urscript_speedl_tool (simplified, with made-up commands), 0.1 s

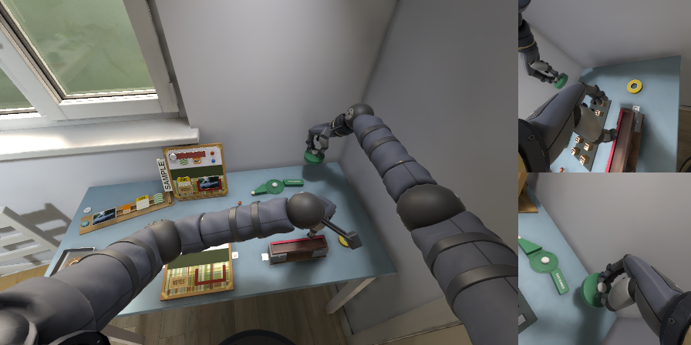R 203 527 597, 0 100 0, -56 0 83, 13, tips 15 29 124, 24 57 125, 6 56 125, -11 43 56, -22 42 51. L 168 557 308, 0 100 1, -64 1 -77, 61, tips 14 -9 124, 24 -85 126, 7 -85 125, -10 -41 66, -21 -39 60. Camera 668, 0 73 68, 100 0 0

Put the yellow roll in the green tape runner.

right: speedl(in_tool([0.000, 0.000, 0.000, 0.00, 0.00, 0.00]), a=5)
right: rq_move(255)
right: set_thumb([0.000, 0.000, 0.000])
right: set_index([0.000, 0.000, 0.000])
right: set_middle([0.000, 0.000, 0.000])
right: set_ring([0.000, 0.000, 0.000])
right: set_little([0.000, 0.000, 0.000])
left: speedl(in_tool([0.145, -0.171, 0.040, -0.01, 0.01, 0.51]), a=5)
left: rq_move(94)
left: set_thumb([0.000, 0.000, 0.000])
left: set_index([0.000, 0.000, 0.000])
left: set_middle([0.000, 0.000, 0.000])
left: set_ring([0.000, 0.000, 0.000])
left: set_little([0.000, 0.000, 0.000])
